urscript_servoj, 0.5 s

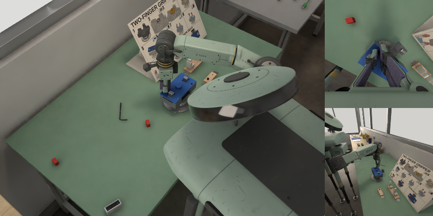R joints 90 112 -69 123 -61 94 -14, 560 -134 121, 0 0 -100, 79 -61 0, 6. Torso joints 609. Base. Camera -106 454 1173, 45 -39 -80, -65 -76 0
servoj([1.5716, 1.9479, -1.2066, 2.1456, -1.0602, 1.6484, -0.2529])
rq_move(243)
set_torso([0.609])
set_base([0.000, 0.000, 0.0000])

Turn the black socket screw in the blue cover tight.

servoj([1.5796, 1.9679, -1.2173, 2.1442, -1.0472, 1.6275, 0.0480])
rq_move(240)
